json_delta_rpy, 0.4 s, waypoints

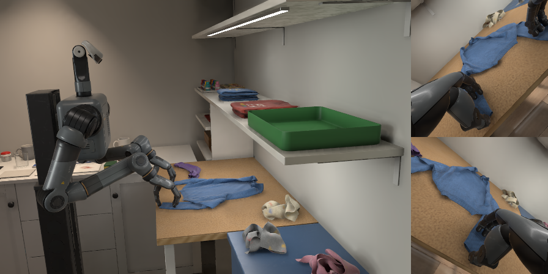R 360 -125 847, 1 1 -100, 100 -7 1, 46, tips 17 15 123, 26 78 125, 6 78 124, -15 78 121. L 359 132 848, 0 1 -100, -98 18 0, 46, tips 16 -15 124, 26 -78 124, 6 -77 124, -15 -79 121. Base. Camera 319 -1634 1463, 14 97 -22, 99 -15 -4

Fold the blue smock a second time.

{"right": {"position": {"x": -0.1, "y": 0.0, "z": -2.2}, "rotation": {"roll": 0.0, "pitch": 0.3, "yaw": 0.0}, "grip": 0.36, "thumb": {"thumb_x": 0.0, "thumb_y": 6.4, "thumb_z": 0.0}, "index": {"index_x": -0.1, "index_y": -5.9, "index_z": 0.0}, "middle": {"middle_x": 0.0, "middle_y": -6.0, "middle_z": 0.0}, "ring": {"ring_x": 0.2, "ring_y": -6.2, "ring_z": 0.0}}, "left": {"position": {"x": -0.2, "y": -0.1, "z": -2.6}, "rotation": {"roll": 0.0, "pitch": 0.4, "yaw": -0.1}, "grip": 0.36, "thumb": {"thumb_x": 0.3, "thumb_y": -6.9, "thumb_z": 0.0}, "index": {"index_x": -0.2, "index_y": 6.1, "index_z": 0.0}, "middle": {"middle_x": 0.0, "middle_y": 5.8, "middle_z": 0.0}, "ring": {"ring_x": 0.1, "ring_y": 6.2, "ring_z": 0.0}}, "base": {"forward": 0.1, "left": 0.0, "turn_left": 0.0}}
